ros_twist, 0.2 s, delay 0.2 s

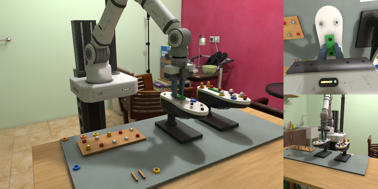R 588 140 179, -1 1 -100, 7 100 1, 23. Base. Camera 1236 -423 445, -82 49 -30, 52 85 -2

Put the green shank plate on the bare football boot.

twist: {linear: {x: 0.001, y: 0.001, z: -0.001}, angular: {x: -0.01, y: -0.02, z: 0.00}}
gripper: {position: 0.033}
cmd_vel: {linear: {x: 0.000, y: 0.000}, angular: {z: 0.00}}
